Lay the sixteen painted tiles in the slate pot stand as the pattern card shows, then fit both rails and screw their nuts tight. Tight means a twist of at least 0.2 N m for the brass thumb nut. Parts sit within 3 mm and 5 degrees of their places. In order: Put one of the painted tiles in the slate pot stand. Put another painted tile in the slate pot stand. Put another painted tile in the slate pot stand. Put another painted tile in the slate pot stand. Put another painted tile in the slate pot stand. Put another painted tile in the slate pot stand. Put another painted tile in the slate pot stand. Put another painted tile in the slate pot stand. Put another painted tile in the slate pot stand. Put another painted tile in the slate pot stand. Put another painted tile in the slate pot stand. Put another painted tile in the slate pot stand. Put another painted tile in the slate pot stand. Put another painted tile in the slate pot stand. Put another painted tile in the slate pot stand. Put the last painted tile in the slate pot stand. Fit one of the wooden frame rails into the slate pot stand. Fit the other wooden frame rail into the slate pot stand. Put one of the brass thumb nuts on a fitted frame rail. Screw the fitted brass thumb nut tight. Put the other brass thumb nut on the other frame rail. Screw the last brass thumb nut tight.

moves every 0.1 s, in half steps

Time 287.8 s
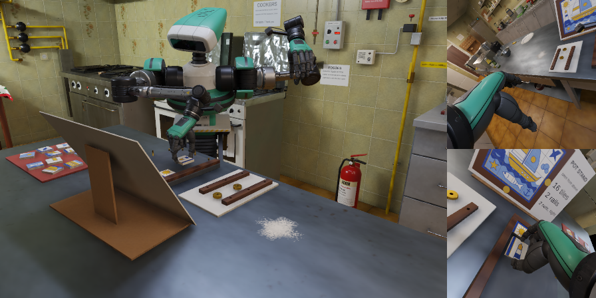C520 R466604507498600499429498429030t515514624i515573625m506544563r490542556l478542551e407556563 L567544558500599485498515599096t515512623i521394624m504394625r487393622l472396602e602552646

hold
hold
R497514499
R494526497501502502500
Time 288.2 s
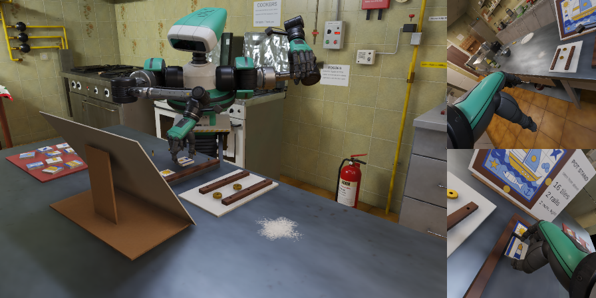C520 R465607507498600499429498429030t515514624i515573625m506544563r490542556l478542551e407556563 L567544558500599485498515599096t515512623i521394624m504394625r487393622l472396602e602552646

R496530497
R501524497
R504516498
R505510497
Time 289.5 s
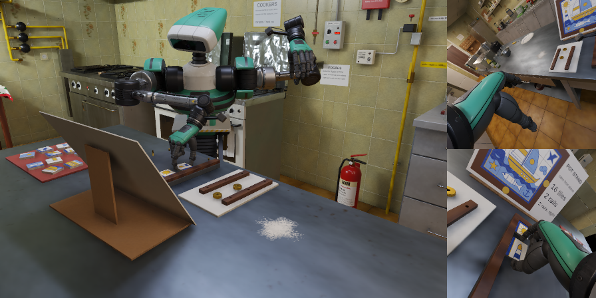C520 R465610506489599490430485430034t515511624i515576625m506544563r490542556l478542551e410558563 L567544558500599485497515599096t515512623i521394624m504394625r487393622l472396602e602552646

R490496494490500510500t499496500i500504500
R483498486
R480500481t499498500
R482502480
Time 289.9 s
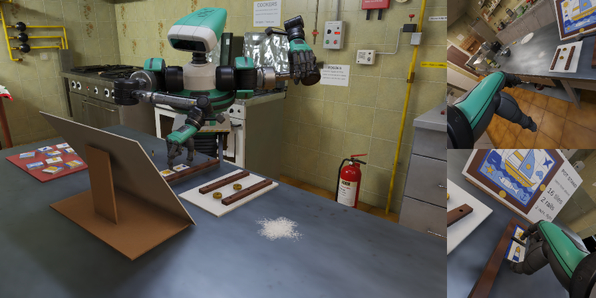C520 R462609503486598487430481431041t514506624i515579625m506544563r490542556l478542551e409558563 L567544558500599485498515599096t515512623i521394624m504394625r487393622l472396602e602552646

R487502484
R493502492t500502500e496492500
R499500498t500503500
R504496503t500504500
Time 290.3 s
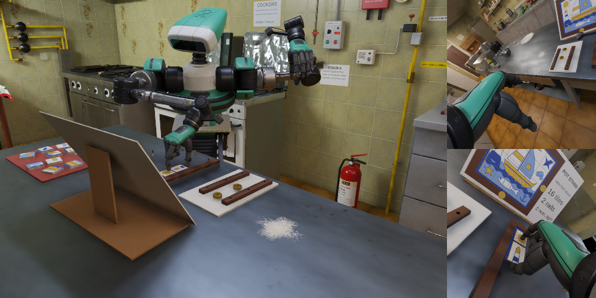C520 R461609502486598487430481431041t513506624i515579625m506544563r490542556l478542551e409557563 L567544558500599485497515599096t515512623i521394624m504394625r487393622l472396602e602552646

R503480505t501505500
R495460507t501502500
R473454517501500502500t501502500i500502500m500499504r500500503l501498502
R450462530503502501500t501503500m500500506r500499504l501498505e452464513
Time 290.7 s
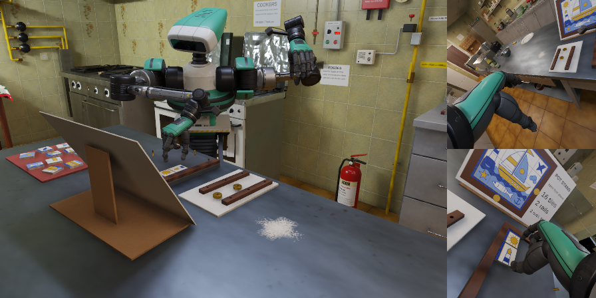C520 R458602505486598487430481431038t514509624i515580625m506544565r490541558l479540552e406554563 L567544558500599485498515599096t515512623i521394624m504394625r487393622l472396602e602552646

R422478545505504502500i500502500m500500506l500499504e425448525
R402492558508504502500m500500506r500499506l500499503e408450537
R391502564510506501500m500499505e407454546
R390500565512506500500r500500504l500500502e403472556
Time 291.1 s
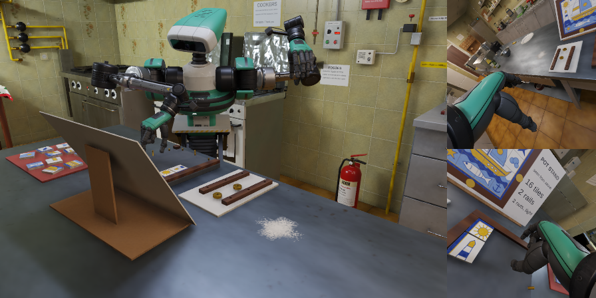C520 R436600517485598492428483433036t515511624i515581625m506543573r490540564l478539556e388544571 L567544558500599485498515599096t515512623i521394624m504394625r487393622l472396602e602552646

R390498565513506502500m500500502r500500502l501500502e406492561
R390502565511506503500r500500502e408502569
R390498565508506502500r500500501l501500502e412502580
R388502566511504503500
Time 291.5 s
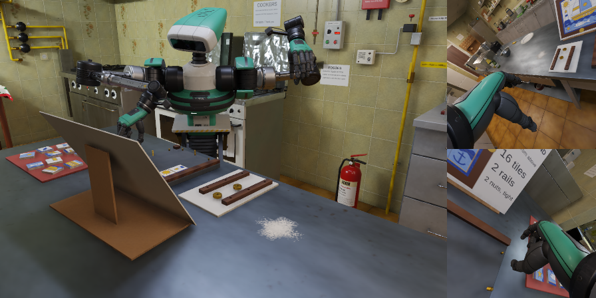C520 R413600531483599499426487434036t515512624i515581625m506543574r490540566l479539558e367543585 L567544558500599485498515599096t515512623i521394624m504394625r487393622l472396602e602552646

R390500565511504503500l500500502
R390504565511506503500
R390500562510506501500
R390500562510506501500
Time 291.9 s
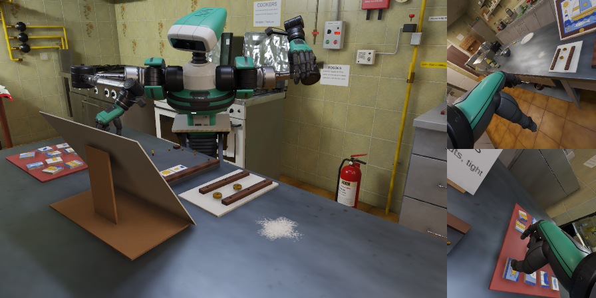C520 R391600543483598507424491436036t515512624i515581625m506543574r490540566l479539560e351549608 L567544558500599485498515599096t515512623i521394624m504394625r487393622l472396602e602552647

R391498564508506502500
R390498565508504502500
R389500563508504502500e494554622
R389500563509506504500e503552614
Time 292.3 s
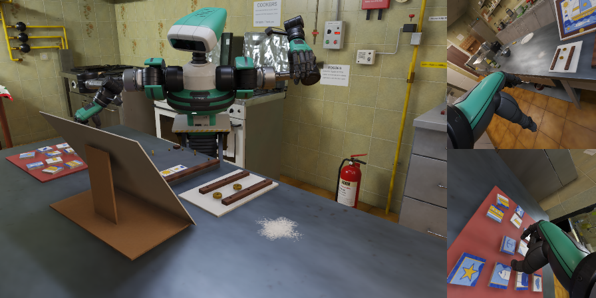C520 R364600558482597514421495438036t515512624i515581625m506543574r490540566l479539560e345560635 L567544558500599485498515599096t515512623i521394624m504394625r487393622l472396602e602552647

R391500564509506504500e516548603
R393502563510506501500
R397524561508504502500
R404542555508504502500
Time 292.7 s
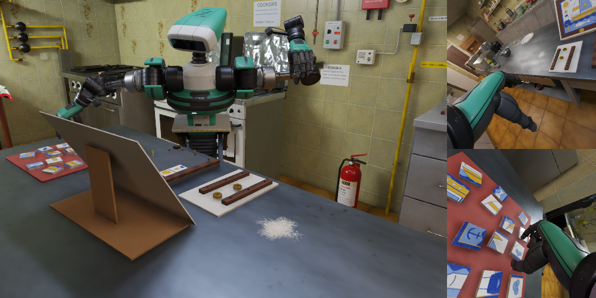C520 R342604572482596521419498441036t515512624i515581625m506543574r490540566l479539560e349568657 L567544558500599485498515599096t515512623i521394624m504394625r487393622l472396602e602552647

R429546541
R456538524503502501500
R481522511
hold
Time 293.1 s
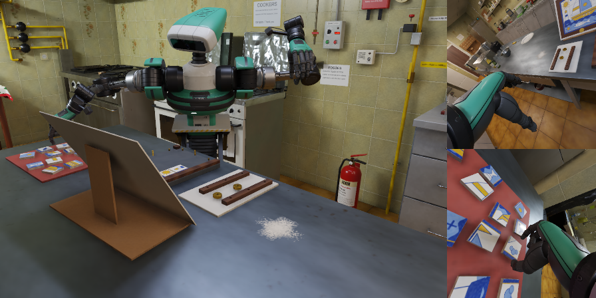C520 R333610576482596524419499442036t515512624i515581625m506543574r490540566l479539560e352569665 L567544558500599485497515599096t515512623i521394624m504394625r487393622l472396602e602552647

hold
hold
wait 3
R501500497
Re500508496
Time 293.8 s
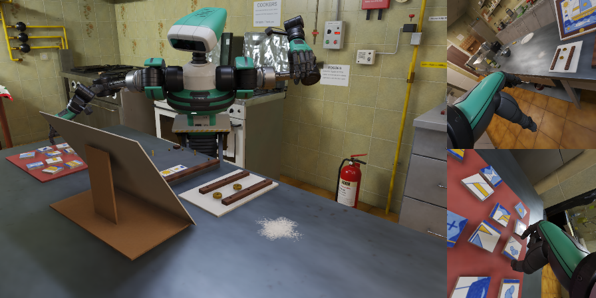C520 R333610576482596523419499442036t515512624i515581625m506543574r490540566l479539560e352569665 L567544558500599485498515599096t515512623i521394624m504394625r487393622l472396602e602552646

hold
hold
hold
R501506502
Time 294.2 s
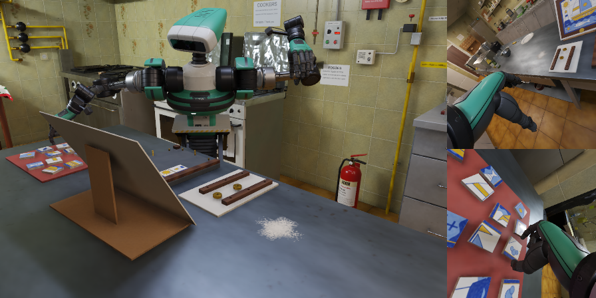C520 R333610576482596523419499442036t515512624i515581625m506543574r490540566l479539560e352570664 L567544558500599485498515599096t515512623i521394624m504394625r487393622l472396602e602552646

R502516504501500502500
R502524504
R501526502
R500516500
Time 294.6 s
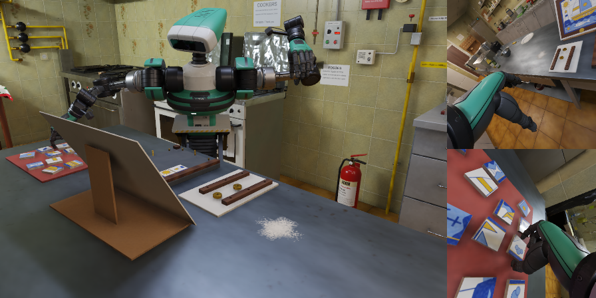C520 R334615576481595524419498442036t514511624i515581625m506543574r490540566l479539560e353570665 L567544558500599485498515599096t515512623i521394624m504394625r487393622l472396602e602552646

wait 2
Rt502500501
Rt502503501i500497500
Rt502505501i500495500
Ri500495500
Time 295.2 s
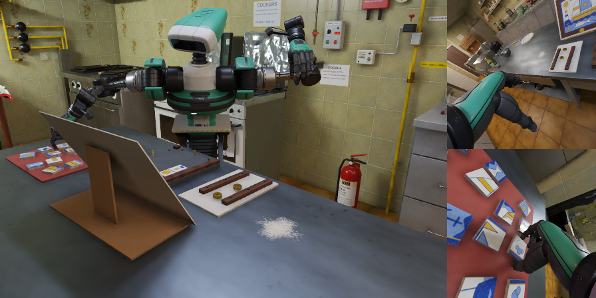C520 R334614576482595524419499442034t513512624i515579625m506543574r490540566l479539560e352569665 L567544558500599485497515599096t515512623i521394624m504394625r487393622l472396602e602552646

Ri500495500
Ri500495500
Rt502505500i500498500
Rt502503500i500497500
Rt502509499i501493499m500500498r500500498l500500498
Rt502514498i501488497m500500497r500500497l501500497
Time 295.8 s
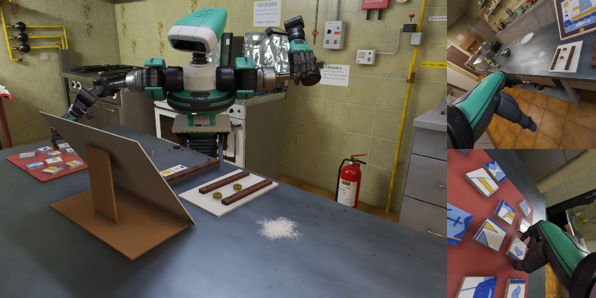C520 R334614576482595524419499442031t513513624i515574625m506543573r490540565l478539559e352569664 L567544558500599485497515599096t515512623i521394624m504394625r487393622l472396602e602552646

Rt502515498i501488497m500500497
R496504502t502515498i501488498m500500497r500500497l501501497
R496486502m500500497r500500497
R500464500500498500500m500500497l500500498
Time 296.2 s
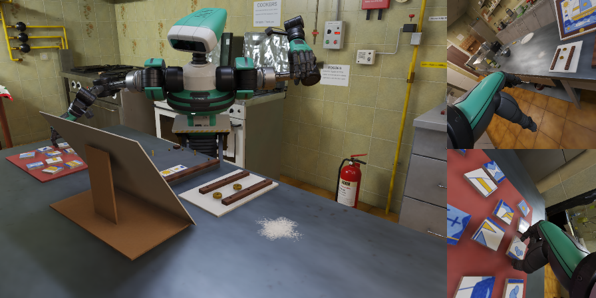C520 R334613577482595524419499442030t514514624i515574625m506544569r490540561l479540555e352569665 L567544558500599485498515599096t515512623i521394624m504394625r487393622l472396602e602552646

R514444492498488501500t502515499m500500497r500500497l500500498
R532440483499476503500e499506494
R556450469501456502500i501487497m500500497r500501497l500501498
R575466454500438500500
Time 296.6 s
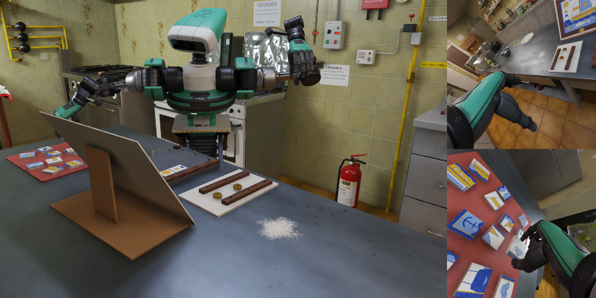C520 R342601571476595519435499424030t515514625i515574625m506544566r490540558l479540553e352570664 L567544558500599485498515599096t515512623i521394624m504394625r487393622l472396602e602552646

R580484442499428498500
R578494434499424498500t500514498i502487498m500501498r500501498l500501498e493502483
R581500435500422500500e490500478
R587500439500422500500e487494473
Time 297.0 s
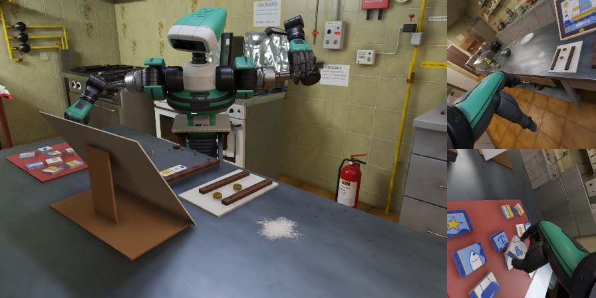C520 R360600557470595504486499401030t514515625i515574625m506545563r490541556l478541551e351569660 L567544558500599485498515599096t515512623i521394624m504394625r487393622l472396602e602552646

R596502450499422498500m500501499r499502499e490494469
R601498456498422496500
R600498459499422498500
R597498456499422498500
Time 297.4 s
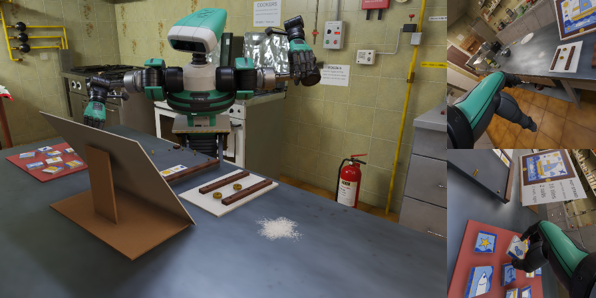C520 R379600548472595489536500407030t514515625i515574625m506545563r490543556l478542551e348566652 L567544558500599485498515599096t515512623i521394624m504394625r487393622l472396602e602553646

R594502451498422496500
R592502447498422496500
R588500445499424498500
R587500443499424498500
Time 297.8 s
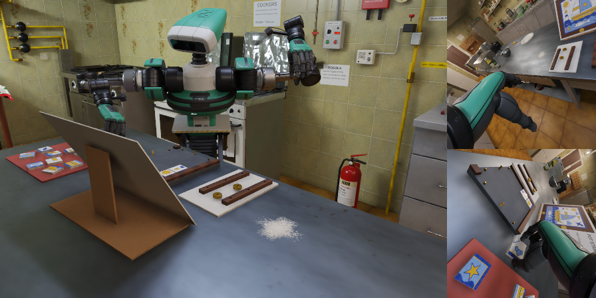C520 R401600536485596475585499448030t514515625i515574625m506545563r490543556l478542551e345560634 L567544558500599485498515599096t515512623i521394624m504394625r487393622l472396602e602553646

R587500443499422498500e511456382
R587500443499422498500e525452375
R586498441500424500500
R586502441500424500500
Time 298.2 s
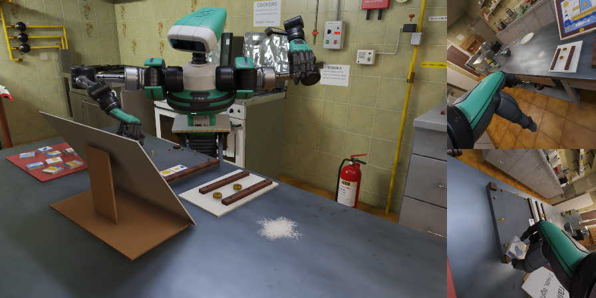C520 R421600524501596472600500503030t514515625i515574625m506545563r490543556l478542551e351550608 L567544558501599485497515599096t515512623i521394624m504394625r487393622l472396602e602552646

R588500440500422500500
R589502442500424500500
R586502444499428498500e605500383
R578506451499434498500e613502399
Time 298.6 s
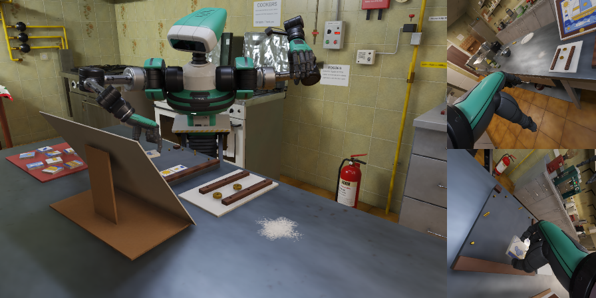C520 R440601512517596478583498555030t514515625i515574625m506545563r490543556l478542551e371549581 L567544558501599485498515599096t515512623i521394624m504394625r487393622l472396602e602552646

R558516464498450501500e597510427
R536528478498470501500t500514498
R515520490498488501500
hold
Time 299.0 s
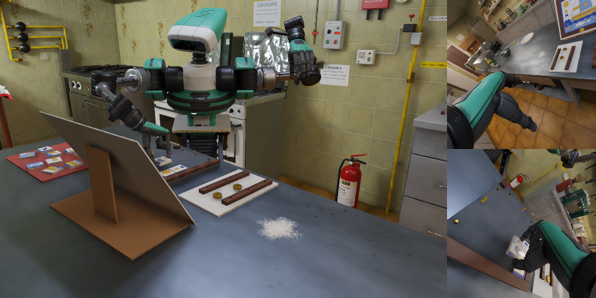C520 R448605508521596482570498571030t513515625i515574625m506545563r490543556l478542551e386551570 L567544558500599485498515599096t515512623i521394624m504394625r487393622l472396602e602552646

hold
R498498501500500500500
hold
hold
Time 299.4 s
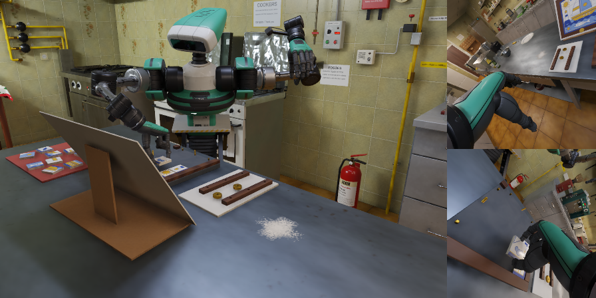C520 R447605508521596482570498571030t513515625i515574625m506545563r490543556l478542551e386551570 L567544558500599485498515599096t515512623i521394624m504394625r487393622l472396602e602552646

hold
hold
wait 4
R501512502498500501500
R504522503496502502500
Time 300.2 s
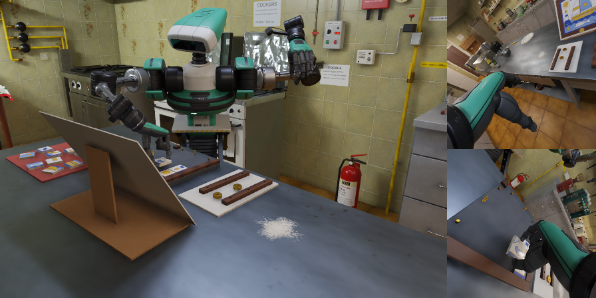C520 R447607508520596481571499571030t513515625i515574625m506545563r490543556l478542551e386552570 L567544558500599485498515599096t515512623i521394624m504394625r487393622l472396602e602552646

R505526502
R504524500497500499500
R504518498
R504510495
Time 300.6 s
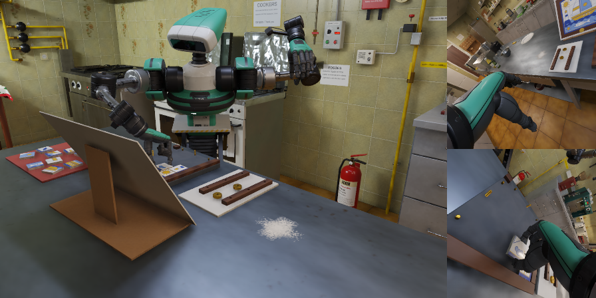C520 R448611508520596479571500570030t513515625i515574625m506545563r490543556l478542551e385554570 L567544558500599485498515599096t515512623i521394624m504394625r487393622l472396602e602552646

hold
hold
hold
R498498501499500503500t500507499i501493499
R497498499497500504500t501500500i500499500
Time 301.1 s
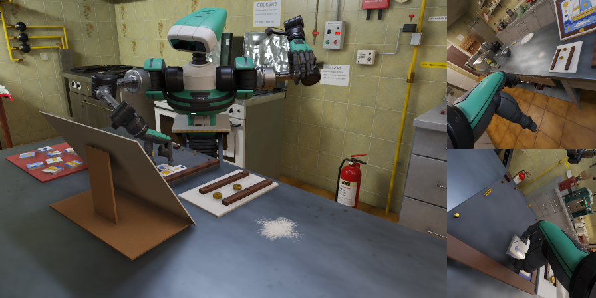C520 R449611508520596479571501571031t513515624i515575625m506545563r490543556l478542551e386554570 L567544558500599485498515599096t515512623i521394624m504394625r487393622l472396602e602552646

R498496501493500508500t500499500i500501500
R499494503490498510500t500499500i500502500
R500490504487498514500t500498500i500502500
R498490501485498515500t500497500i500503500e494472506
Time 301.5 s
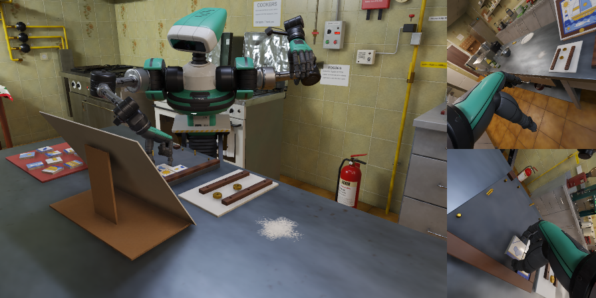C520 R448610508513595472570511571034t513513625i515577625m506545563r490543556l478542551e385551571 L567544558500599485498515599096t515512623i521394624m504394625r487393622l472396602e602552646

R491494491491500509500t501498500i500505500m500499505r500499502l500499501
R483498482497500504500m500499506r500498506l501498505
R480500477t501501500m500500506r500499504l500499504
R481500478m500500506r501497504l500500505
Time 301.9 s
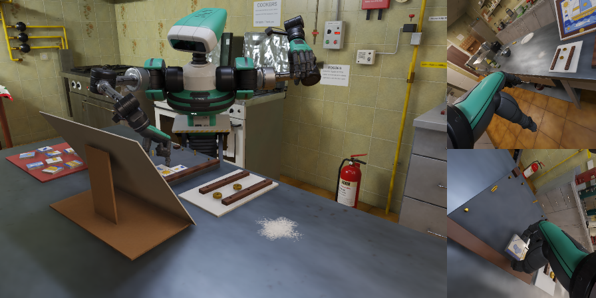C520 R445609504509594468569517571037t514511625i515582625m506544568r490541560l478540554e386549571 L567544558500599485498515599096t515512623i521394624m504394625r487393622l472396602e602552646

R487500484m500499505r500499505l501499504
R493498492m500499504l501499504
R499498498
R505496504m500500501r500500502
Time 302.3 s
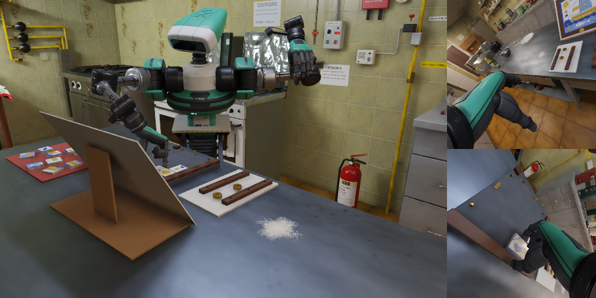C520 R443609502509594469569517571037t515512625i515584625m506544573r490540565l479539559e387550570 L567544558500599485498515599096t515512623i521394624m504394625r487393622l472396602e602552646

R505478504i500497500m500500501r500500501
R505458502501504502500
R515454503503514505500i500499500
R530462509507526512500i500501500e517464498
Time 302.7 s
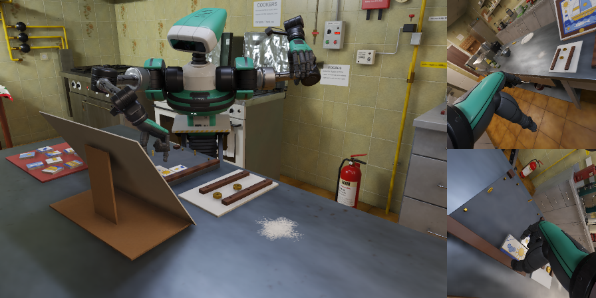C520 R445603503506595469572518567036t515512625i515581625m506544574r490540566l479539559e387547570 L567544558500599485498515599096t515512623i521394624m504394625r487393622l472396602e602552646

R547478511512540518500i500501500
R559492511516550521500
R559500511518552520500
R555500509519550517500
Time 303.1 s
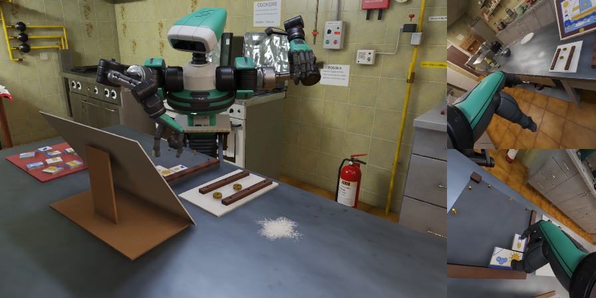C520 R455600506483597481587524542036t515512625i515582625m506544574r490540566l479539559e395541568 L567544558500599485497515599096t515512623i521394624m504394625r487393622l472396602e602552646

R541508507516536512500
R523514505508522507500e529494491
R511510503504512503500
R503502501
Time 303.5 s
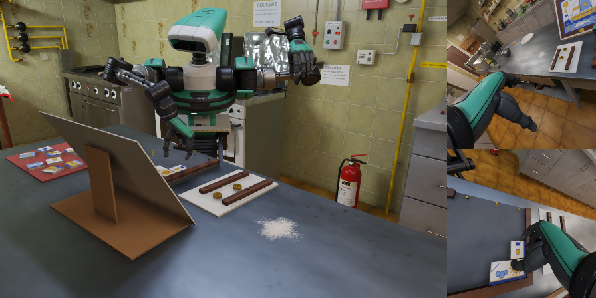C520 R461602507473596493593527526036t515512625i515582625m506544574r490540566l479539559e402539566 L567544558500599485498515599096t515512623i521394624m504394625r487393622l472396602e602552646

R498500501500500500500
R498500501
hold
hold
R499516498t501496500i500504500
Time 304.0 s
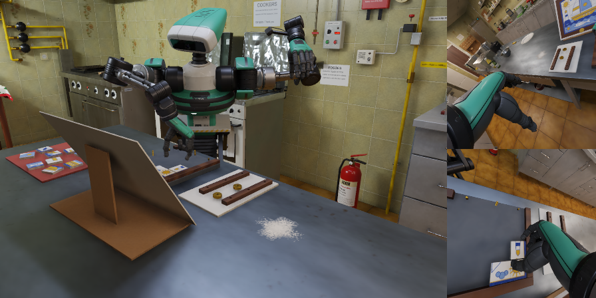C520 R461602507473596493593528526036t515512625i515582625m506544574r490540566l479539559e402540566 L567544558500599485498515599096t515512623i521394624m504394625r487393622l472396602e602552646

R499532498502500499500
R499534498t500496500
R499524498
R498512496i500501500
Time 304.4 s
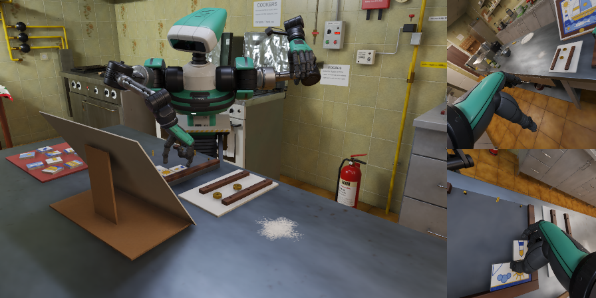C520 R461608507474596494593527526042t515508625i515586625m506544574r490540566l479539559e402543565 L567544558500599485498515599096t515512623i521394624m504394625r487393622l472396602e602552646

R494502494
R491500491
R491500491
R493500495
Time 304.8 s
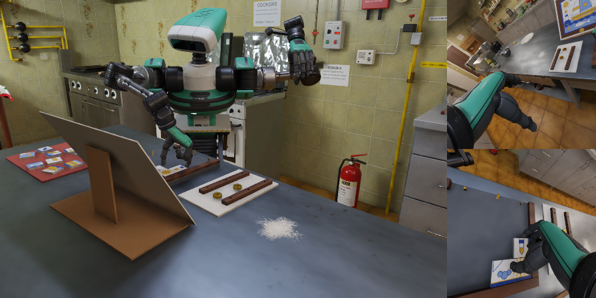C520 R459609505474596494593527526043t515507625i515587625m506544574r490540566l479539559e403544565 L567544558500599485498515599096t515512623i521394624m504394625r487393622l472396602e602552646

R497500499
R502500504i500499500
R506496506
R502478508500498500500i500499500
